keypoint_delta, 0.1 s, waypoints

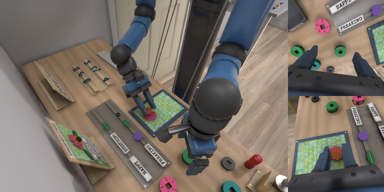R 31 501 386, 47 70 -54, -76 0 -66, 33. L 132 437 188, 0 100 -1, -6 1 100, 94. Camera 556, 2 74 67, 100 -3 0

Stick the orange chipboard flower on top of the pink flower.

R510509498496501498503501504 L500500500
